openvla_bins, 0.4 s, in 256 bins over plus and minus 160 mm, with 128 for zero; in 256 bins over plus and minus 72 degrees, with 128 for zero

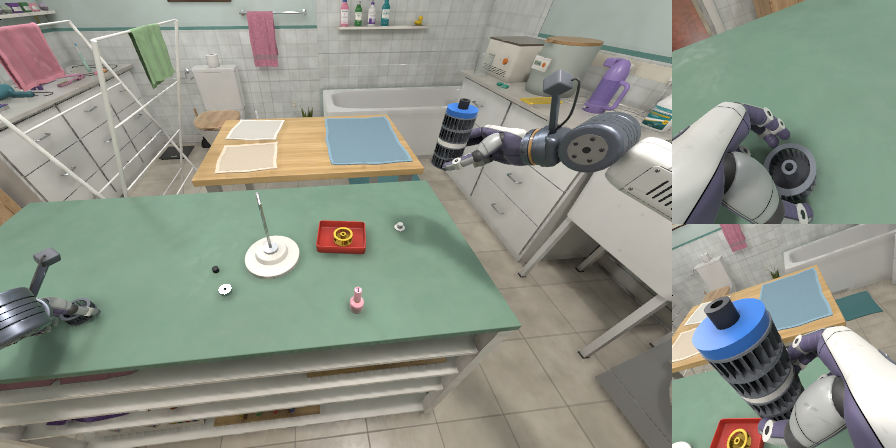R 236 -139 539, -79 29 53, 25 -65 72, 49, tips 16 13 124, 24 76 125, 7 77 125, -10 43 56, -22 42 51. L -590 195 580, 3 37 93, 100 5 -6, 70, tips 15 -4 124, 24 -89 125, 6 -89 125, -10 -40 66, -21 -39 60. Base. Camera 1387, 0 -74 -68

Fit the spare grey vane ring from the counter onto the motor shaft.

128 128 128 128 128 128 90 128 128 128 128 128 128 128 128 128 128 128 128 128 128 128 128 128 128 128 128 128 171 128 124 128 128 132 128 128 132 128 128 128 128 128 128 128 128 128 128
